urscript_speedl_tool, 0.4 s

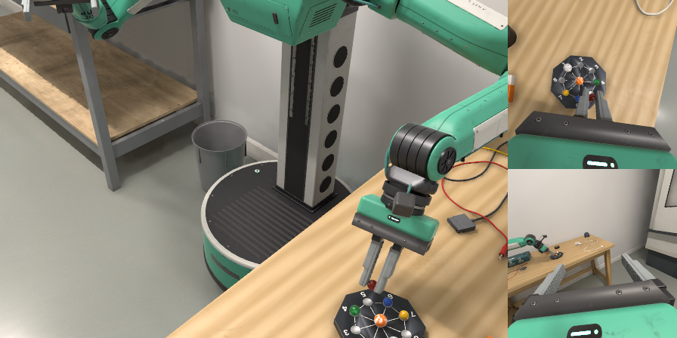R -366 350 923, 27 13 -95, -96 -3 -28, 110. L 182 599 481, -29 86 -42, -83 0 56, 13. Camera 655, 0 62 78, 100 0 0

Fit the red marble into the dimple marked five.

speedl(in_tool([0.000, 0.000, 0.000, 0.00, 0.00, 0.00]), a=5) # right
rq_move(0) # right
speedl(in_tool([-0.015, -0.001, 0.060, 0.00, 0.00, 0.00]), a=5) # left
rq_move(254) # left
